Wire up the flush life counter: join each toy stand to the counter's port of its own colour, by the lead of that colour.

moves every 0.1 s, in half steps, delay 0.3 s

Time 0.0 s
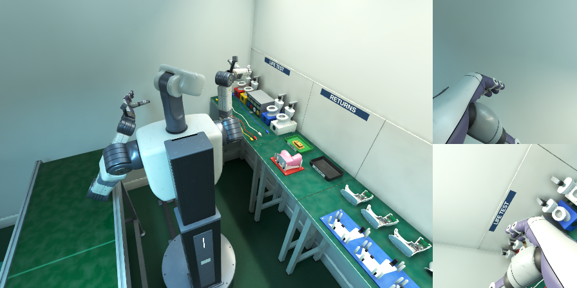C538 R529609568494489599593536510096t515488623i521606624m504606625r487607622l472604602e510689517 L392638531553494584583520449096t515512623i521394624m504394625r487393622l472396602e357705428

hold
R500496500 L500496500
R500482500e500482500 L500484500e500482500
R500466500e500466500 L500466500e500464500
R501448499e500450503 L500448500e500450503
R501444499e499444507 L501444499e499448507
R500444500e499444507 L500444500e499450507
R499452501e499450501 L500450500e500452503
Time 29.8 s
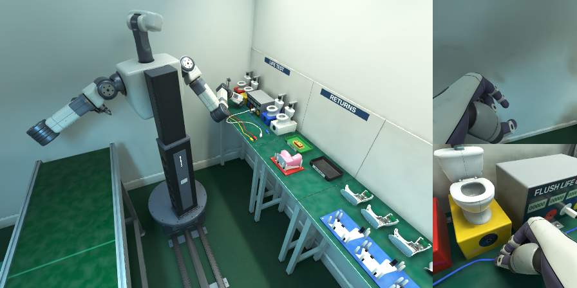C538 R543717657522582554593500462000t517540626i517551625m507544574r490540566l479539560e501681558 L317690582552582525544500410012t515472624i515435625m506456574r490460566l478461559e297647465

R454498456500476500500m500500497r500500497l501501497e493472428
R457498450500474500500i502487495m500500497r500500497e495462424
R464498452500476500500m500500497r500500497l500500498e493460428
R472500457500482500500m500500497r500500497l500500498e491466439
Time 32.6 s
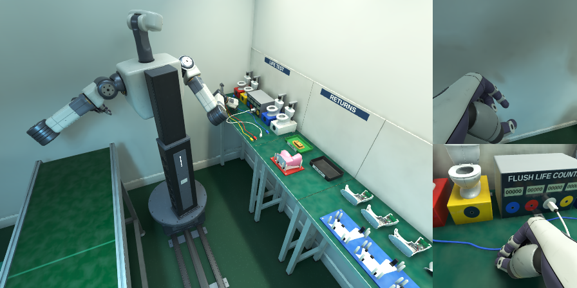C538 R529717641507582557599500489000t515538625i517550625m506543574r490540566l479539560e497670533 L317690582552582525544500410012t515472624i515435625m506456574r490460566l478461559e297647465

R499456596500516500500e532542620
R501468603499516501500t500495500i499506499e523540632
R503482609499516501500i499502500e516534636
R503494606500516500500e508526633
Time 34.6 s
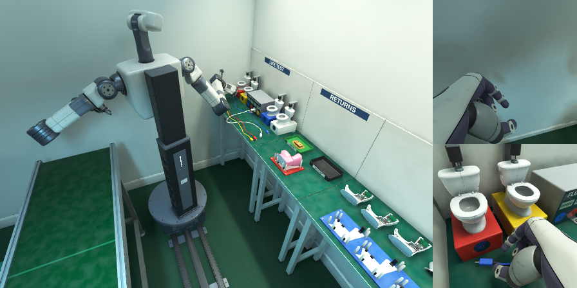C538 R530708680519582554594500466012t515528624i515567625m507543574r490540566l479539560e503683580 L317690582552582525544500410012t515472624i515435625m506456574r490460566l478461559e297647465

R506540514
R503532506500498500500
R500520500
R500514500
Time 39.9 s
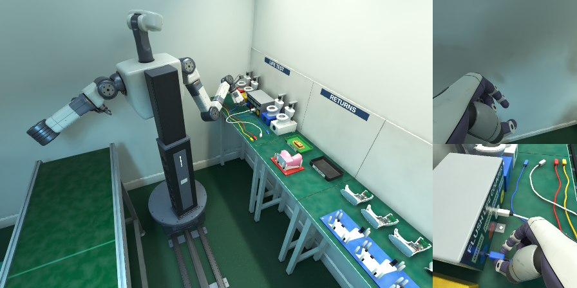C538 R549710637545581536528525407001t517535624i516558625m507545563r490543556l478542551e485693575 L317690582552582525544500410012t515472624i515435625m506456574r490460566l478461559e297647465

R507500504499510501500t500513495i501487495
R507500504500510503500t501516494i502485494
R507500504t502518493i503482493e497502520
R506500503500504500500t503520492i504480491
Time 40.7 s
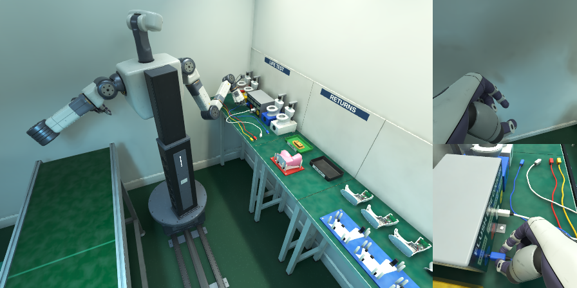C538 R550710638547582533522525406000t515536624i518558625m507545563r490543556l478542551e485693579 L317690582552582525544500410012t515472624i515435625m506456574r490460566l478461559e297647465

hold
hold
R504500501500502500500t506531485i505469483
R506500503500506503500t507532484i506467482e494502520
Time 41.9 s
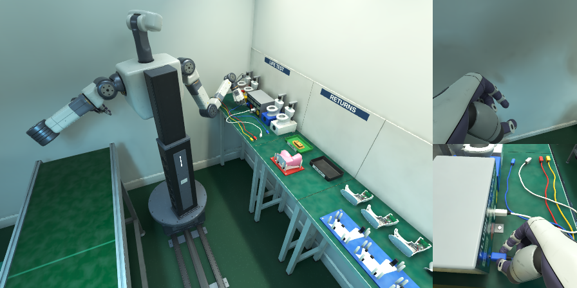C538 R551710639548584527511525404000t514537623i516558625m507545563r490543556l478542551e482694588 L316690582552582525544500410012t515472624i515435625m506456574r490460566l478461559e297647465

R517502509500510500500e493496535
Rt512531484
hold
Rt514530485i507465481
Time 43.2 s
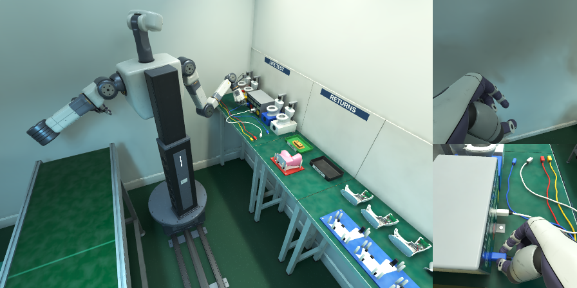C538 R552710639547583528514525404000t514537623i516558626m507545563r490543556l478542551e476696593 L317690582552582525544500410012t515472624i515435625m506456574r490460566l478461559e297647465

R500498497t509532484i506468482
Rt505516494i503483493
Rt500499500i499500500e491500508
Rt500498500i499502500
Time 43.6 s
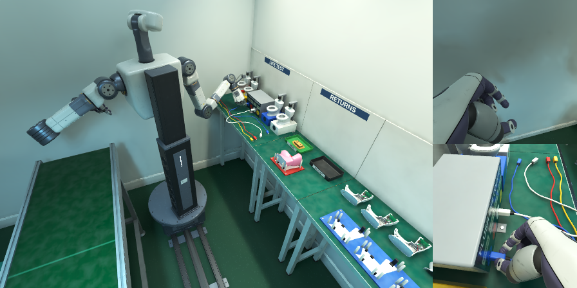C538 R551710639547583531518525405000t516537624i516558625m507545563r490543556l478542551e474697591 L317690582552582525544500410012t515472624i515435625m506456574r490460566l478461559e297647465

Rt501496500i499504500
Rt500494500i499507500m500499503r500498502l500499501
Rt500493500m500500504r500497504l501497503
Rt499496500m500499508r500498507l501498505
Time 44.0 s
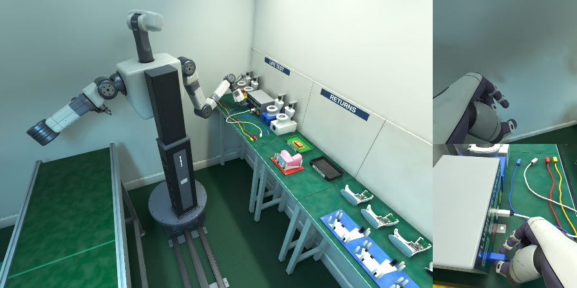C538 R551710638547583531517525405004t516533624i516560626m507545563r490543556l478542551e473697592 L317690582552582525544500410012t515472624i515435625m506456574r490460566l478461559e297647465

hold
Rm499501504r500500504l500500502e493500507
Rt500501500m499500502l500500502
R489492497m500500502r500500502e477502517
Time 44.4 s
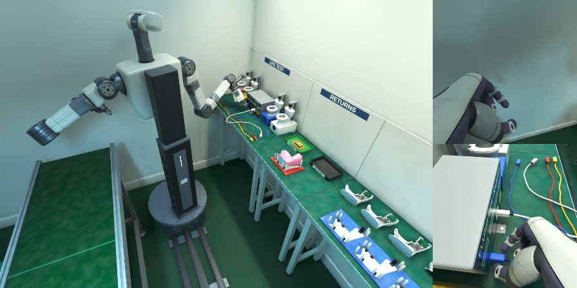C538 R551710638547583531517525405013t516527624i515566626m507544569r490540561l479539555e473697592 L317690582552582525544500410012t515472624i515435625m506456574r490460566l478461559e297647465

R473478493m500500502r500500502l500500502e463504522
R452464494499486499500m500500502e438510517
R435460500496462493500l500500502e431514484
R421462511496442490500e435516446
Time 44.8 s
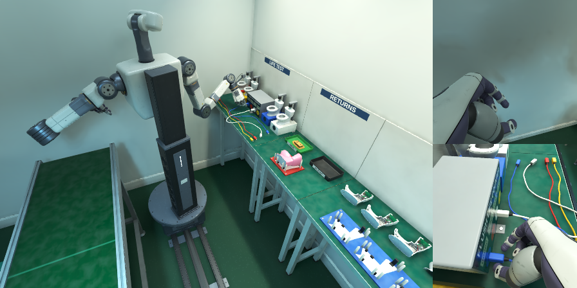C538 R550709638547583531517525405012t515528624i515567626m506544572r490540565l478539558e471697594 L317690582552582525544500410012t515472624i515435625m506456574r490460566l478461559e297647465

R414468521496434487500e451514422
R411476529496432487500l501500500e468508411
R409484536494434489500e505502397
R409490542494432489500e546492387
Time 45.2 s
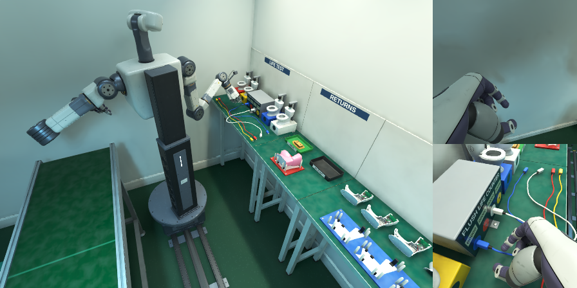C538 R537702639541581541543522412012t515528624i515567626m506544574r490540566l478539560e459699592 L317690582552582525544500410012t515472624i515435625m506456574r490460566l478461559e297647465

R413500546494432489500e573484392
R419510546494432489500e570478409
R426514548496434490500e585468424
R436520549496432490500e614454433
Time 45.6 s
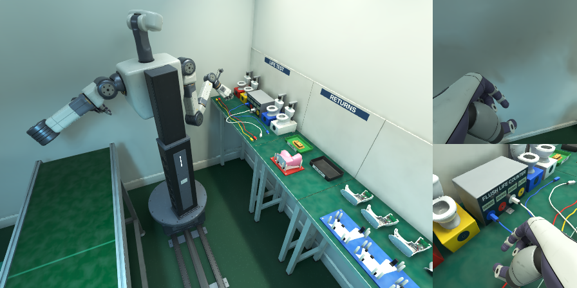C538 R519698647527580553578514439012t515528624i515567626m506544574r490540566l479539560e459700573 L317690582552582525544500410012t515472624i515435625m506456574r490460566l478461559e297647465

R449528548496432490500e642436447
R463532539496438490500e637430463
R477530531496450493500e618430480
R487524524499468496500e575452493
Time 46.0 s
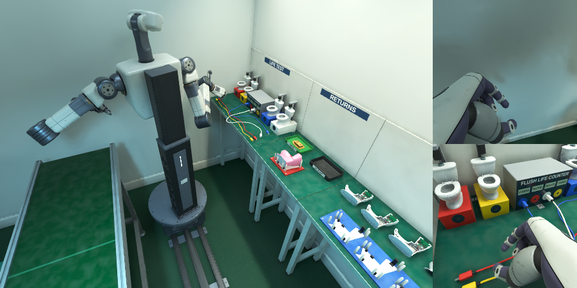C538 R504701656508581558598505479012t515528624i515567626m506544574r490540566l479539560e475694557 L317690582552582525544500410012t515472624i515435625m506456574r490460566l478461559e297647465

R494520520499484499500
R496516513500494500500
hold
R501502501
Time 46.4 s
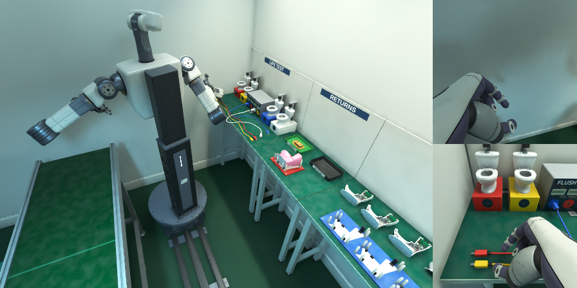C538 R499707662495582557600500508012t515528624i515567626m506544574r490540566l479539560e497682553 L317690582552582525544500410012t515472624i515435625m506456574r490460566l478461559e297646465

hold
hold
R504502518500494500500t500492500i500506499
R510506535501486499500t500491500i500508499
R511520543501480499500i500507500
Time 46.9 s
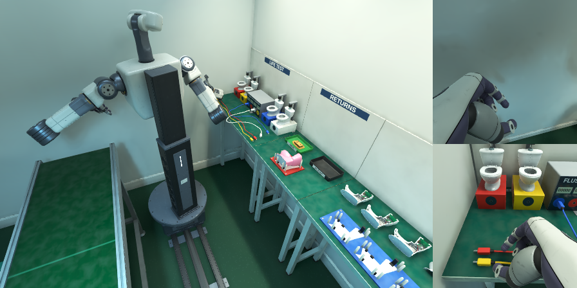C538 R499708663494582557600501510012t515528624i515567626m506544574r490540566l479539560e498682553 L317690582552582525544500410012t515472624i515435625m506456574r490460566l478461559e297647465

R510536535500478500500e525484511
R507540521500484500500e517490506
R504534510e506496500
R501524501
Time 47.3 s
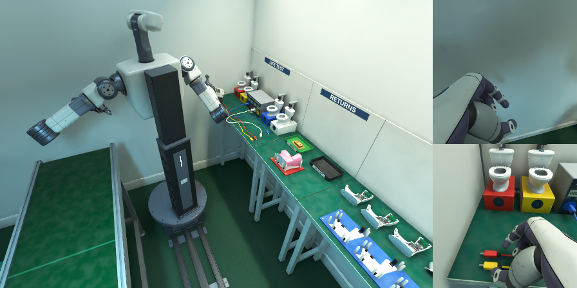C538 R500710668490582557599500517023t515520624i515574625m506544574r490540566l479539560e500681556 L317690582552582525544500410012t515472624i515435625m506456574r490460566l478461559e297647465

R500514500
R500508500
R500502500
hold
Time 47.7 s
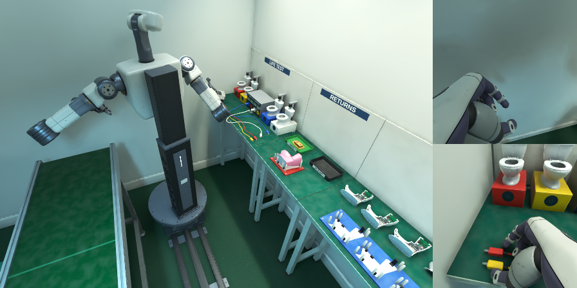C538 R501716671486582556597500524025t515519624i515575626m506544574r490540566l479539560e502680557 L317690582552582525544500410012t515472624i515435625m506456574r490460566l478461559e297647465

hold
Rt500505500i500495500
R500502500
Ri500495500
Rt500504500i500494500
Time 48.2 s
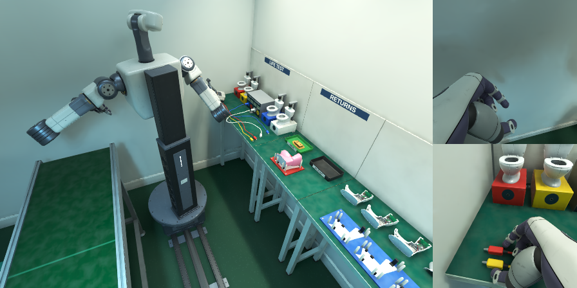C538 R501717671486582556597500524025t515519624i515575626m506544574r490540566l479539560e502680557 L317690582552582525544500410012t515472624i515435625m506456574r490460566l478461559e297647465

Rt499503500
Rt499503500i500494499
Rt499503500i500494499
Rt499504500i500495500
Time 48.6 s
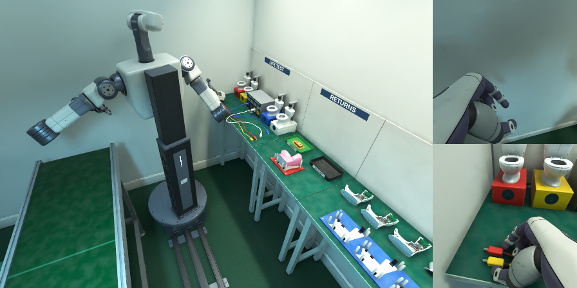C538 R501717671486582556597500524017t516524624i515569626m506544574r490540566l479539560e502680557 L317690582552582525544500410012t515472624i515435625m506456574r490460566l478461559e297647465

Rt499504499i500496499
Rt500514496i502487495m500500498r500500498l500500498
Rt502524492i504478491m500500497r500500497l500500497
Rm500500497r500500497l501500497
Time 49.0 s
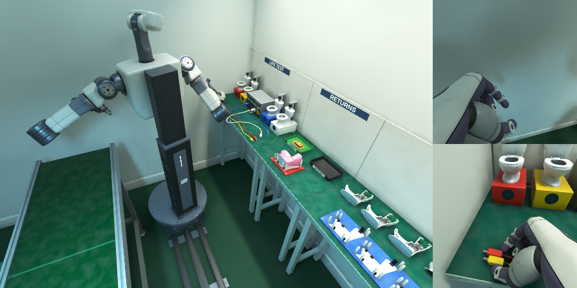C538 R501717671486582556597500524013t516526624i515564626m506544574r490540566l479539560e502680557 L317690582552582525544500410012t515472624i515435625m506456574r490460566l478461559e297647465

Rt502526491i504477491m500500497r500500497l501501497
Ri503477491m500500497r500500497
Rt502525491m500500497r500500497l500500498
Rm500500497r500500497l500500498
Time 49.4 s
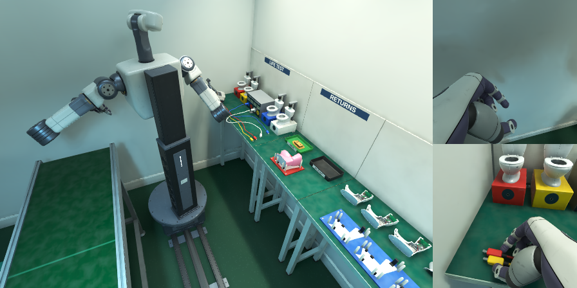C538 R501718671486582556597500524010t516528624i517563625m506544571r490540563l479539557e502680557 L317690582552582525544500410012t515472624i515435625m506456574r490460566l478461559e297647465

Rm500500497l500500498
Rm500500497r500501498l500501498
R500500500i502476490m500500497r499501498
Rl500501499
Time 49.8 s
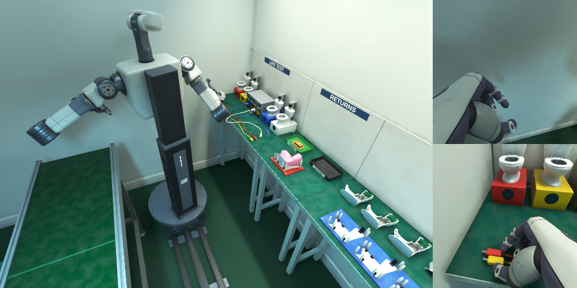C538 R501718671486582556597500524010t516528624i517563625m506544567r491540559l479540554e502680557 L317690582552582525544500410012t515472624i515435625m506456574r490460566l478461559e297647465

Rt502524492i504477491m500501498r500501499l500501499
hold
Rr500501499l500501499
R500500500
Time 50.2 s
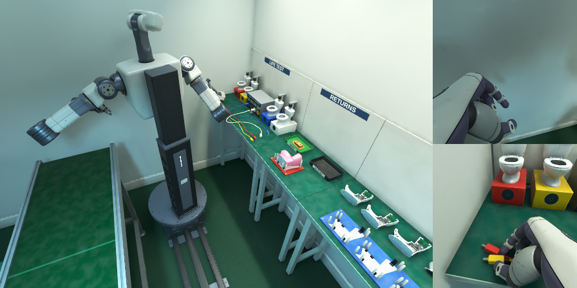C538 R501717671486582556597500524003t516533623i516558623m506544564r490541557l479541552e502680557 L317690582552582525544500410012t515472624i515435625m506456574r490460566l478461559e297647465

R501486493500494500500t501514496i497486494m500499503r500500502l500499501
R504470484500488500500t501502500i496498499m500498507r500499506l501499503
R507460476500482500500t501494501i496508501m500501508r500499505l501498507
R509458472500480500500t501495501i498510502m500501506r500499507l500499504
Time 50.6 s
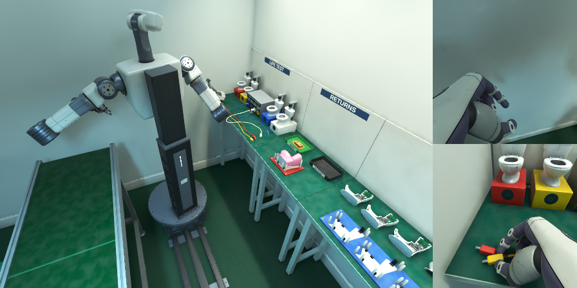C538 R501717671486582556597500524001t515534623i522556624m506545563r490542556l478542551e502680556 L317690582552582525544500410012t515472624i515435625m506456574r490460566l478461559e297647465

R506470475500484500500t500494500i497510501m500501504
R503482483500488500500t500498500i498504500r500499503l500500502
R500492492i499500500r500500501e514480489
Rm500499501
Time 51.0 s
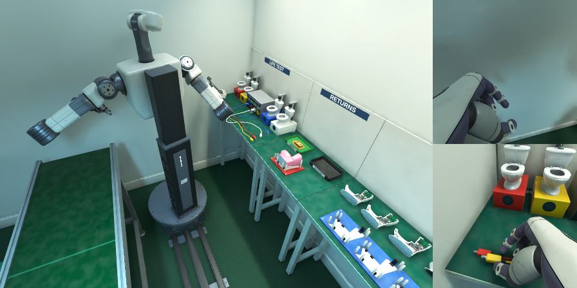C538 R502711667481582554594500534009t515530624i517563625m506545571r490541563l479540557e507673551 L317690582552582525544500410012t515472624i515435625m506456574r490460566l478461559e297647465

Rl500500501
Rm500499501
Rt500499500i500501500
R499504510500496500500t500492500i500508500l501499501
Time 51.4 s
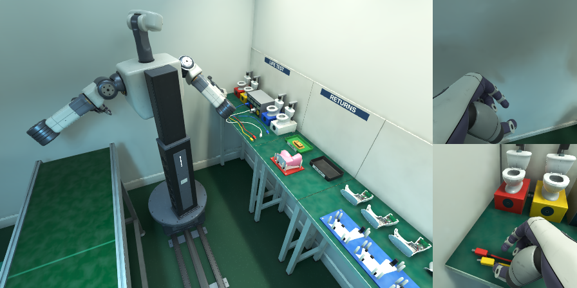C538 R502708664478582553592500539013t515528624i515567626m506544573r490540566l478540558e510669548 L317690582552582525544500410012t515472624i515435625m506456574r490460566l478461559e297647465

R494508523501488501500
R493520530501482501500t500494500
R494534525499480501500
R497540517499486501500
R500534508
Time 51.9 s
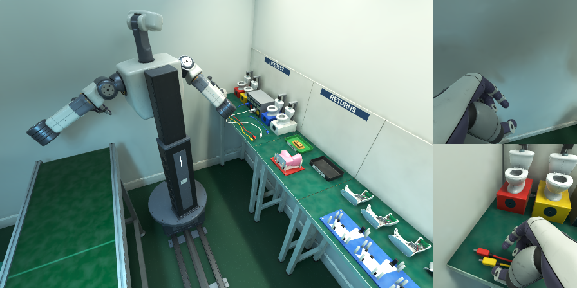C538 R501709666476582552591500541021t515522624i515572626m506543574r490540566l479539560e511669550 L317690582552582525544500410012t515472624i515435625m506456574r490460566l478461559e297647465

R499524501
R500516500e499502501
hold
hold
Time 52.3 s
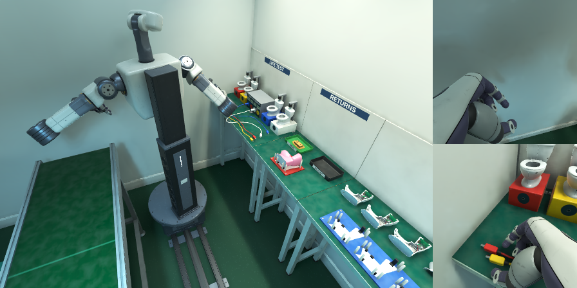C538 R500716670471582550587501550024t515520624i515574626m506543574r490540566l479539560e512668553 L317690582552582525544500410012t515472624i515435625m506456574r490460566l478461559e297647465

Rt500501500i500499500
Rt500505500i500495500
hold
Rt500504500i500494500
Rt500504500i500494500
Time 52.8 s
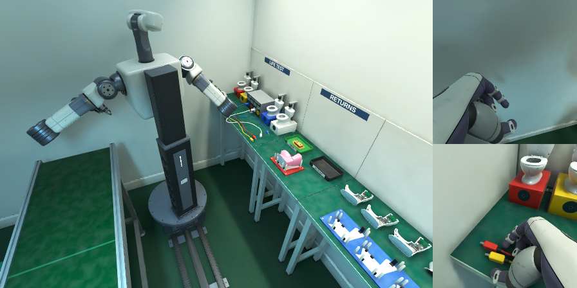C538 R500717670471582550587501550024t515520624i515574626m506543574r490540566l479539560e512669553 L317690582552582525544500410012t515472624i515435625m506456574r490460566l478461559e297647465

Ri500494499
Rt500503500i500493499
Rt500504500i500494500
Rt499504500
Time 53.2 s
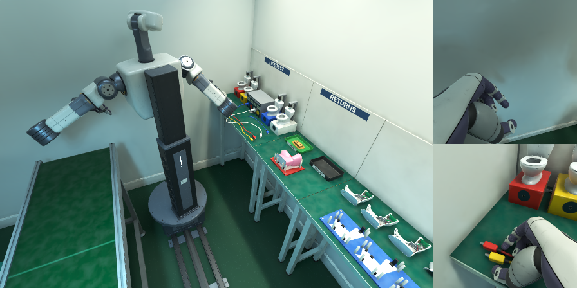C538 R501717670471582550587500550016t516525624i516569626m506543574r490540566l479539560e512669553 L317690582552582525544500410012t515472624i515435625m506456574r490460566l478461559e297647465

Rt499504500i500495500
Rt499504500
Rt500504500i500499499
Rt500506499i501492498
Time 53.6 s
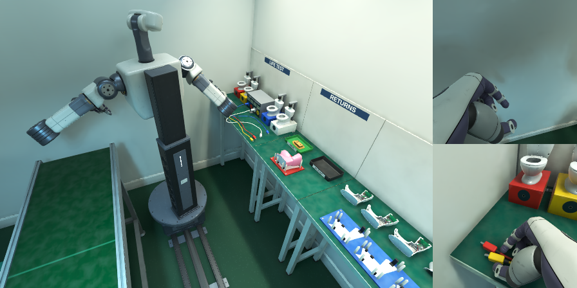C538 R500717670471582550587501550008t516529624i516562626m506543574r490540566l479539560e512669553 L317690582552582525544500410012t515472624i515435625m506456574r490460566l478461559e297647465

Rt501516495i503482494m500500497r500500498l500500498
Rt502525490i505473489r500500497l500500497
Rt502526489i505474488m500500497l501500497
Rt501521492i504479491m500500497r500500497l501501497
